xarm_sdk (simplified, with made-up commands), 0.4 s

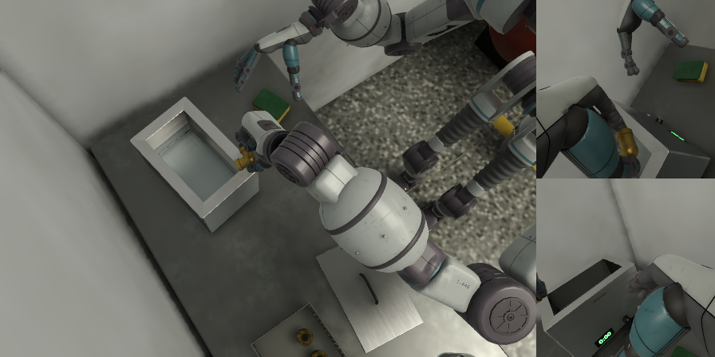R 570 -385 210, 54 53 -65, 70 -71 0, 119, tips 21 -14 152, 30 130 154, 6 130 155. L 715 -251 262, 36 -9 -93, 23 97 -1, 20, tips 21 -29 153, 23 -84 155, 9 -55 79. Camera 880 63 1129, -18 -27 -95, -83 56 0
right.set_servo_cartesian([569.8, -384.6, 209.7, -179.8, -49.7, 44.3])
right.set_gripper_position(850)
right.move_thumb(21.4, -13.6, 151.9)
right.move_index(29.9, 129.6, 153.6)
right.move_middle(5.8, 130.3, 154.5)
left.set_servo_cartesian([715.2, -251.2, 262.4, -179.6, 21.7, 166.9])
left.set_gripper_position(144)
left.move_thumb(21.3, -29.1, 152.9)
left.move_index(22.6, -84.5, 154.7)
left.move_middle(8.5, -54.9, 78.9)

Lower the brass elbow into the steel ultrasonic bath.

right.set_servo_cartesian([569.6, -384.9, 209.6, -179.8, -49.8, 44.3])
right.move_thumb(21.2, -13.5, 151.9)
right.move_middle(5.7, 130.2, 154.5)
left.set_servo_cartesian([778.4, -323.8, 248.0, -179.8, 15.4, 172.6])
left.set_gripper_position(36)
left.move_thumb(24.6, -63.8, 141.5)
left.move_index(28.6, -49.1, 141.6)
